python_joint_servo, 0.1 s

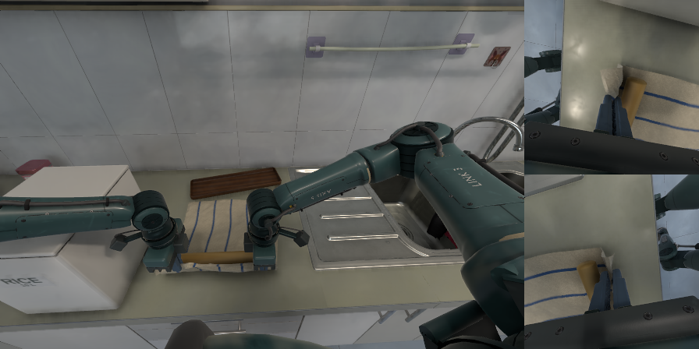R joints 88 34 -112 116 -102 70 10, 362 -109 58, -1 0 -100, -96 27 1, 7. L joints 94 28 -118 102 88 -64 148, 425 105 58, 0 0 -100, 96 -28 0, 2. Torso joints 415. Base. Camera 111 -26 556, 75 -24 -61, -30 -95 0
right.servo_j([1.538, 0.590, -1.962, 2.020, -1.773, 1.220, 0.178])
right.gripper.move(0.007)
left.servo_j([1.641, 0.480, -2.063, 1.781, 1.538, -1.113, 2.585])
left.gripper.move(0.002)
torso.move(0.415)
base.move(0.000, 0.000, 0.000)

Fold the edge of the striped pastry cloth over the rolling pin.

right.servo_j([1.530, 0.589, -1.953, 1.911, -1.739, 1.207, 0.065])
right.gripper.move(0.008)
left.servo_j([1.610, 0.424, -2.044, 1.640, 1.578, -1.118, 2.497])
left.gripper.move(0.004)
torso.move(0.420)
